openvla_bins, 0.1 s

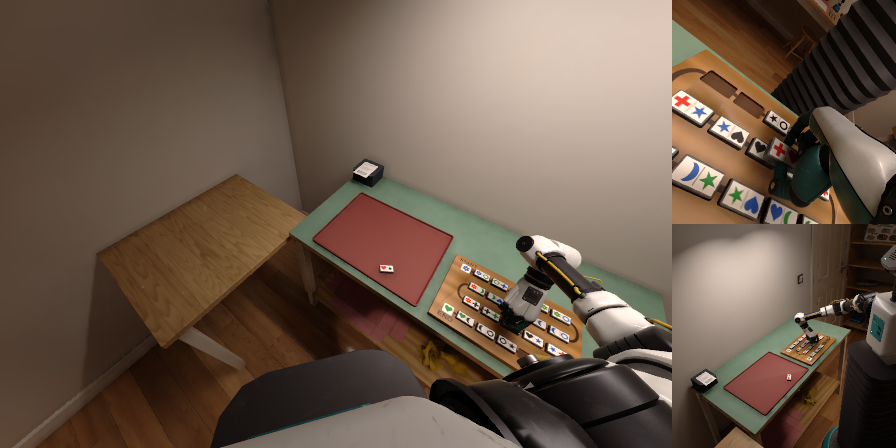R 518 282 666, 0 66 75, -61 60 -52, 13, tips 17 27 106, 18 66 108, 6 45 63, -10 43 56, -22 42 51. Base. Camera 744, 0 -66 -75

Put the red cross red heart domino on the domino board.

128 128 128 128 128 128 0 128 128 128 128 128 128 128 128 128 128 128 128 128 128 128 119 126 128
